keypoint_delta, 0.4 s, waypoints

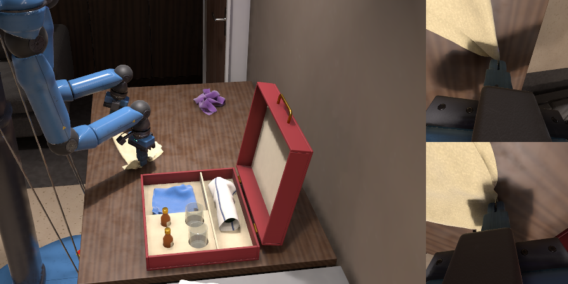R -252 1155 1697, -2 100 2, 78 3 -62, 2. L -408 1127 1948, -29 96 -4, -96 -29 -3, 1. Base. Camera 1172, 1 53 85, 100 -1 0

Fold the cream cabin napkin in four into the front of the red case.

R500476500504501498497501504 L500476500505500500496498500
